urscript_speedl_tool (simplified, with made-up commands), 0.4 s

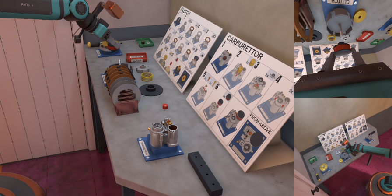R -145 407 1170, 57 73 38, -55 -1 83, 50. Camera 581, 0 50 87, 100 0 0

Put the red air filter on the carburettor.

speedl(in_tool([0.027, -0.233, -0.023, 0.02, 0.00, 0.04]), a=5)
rq_move(164)
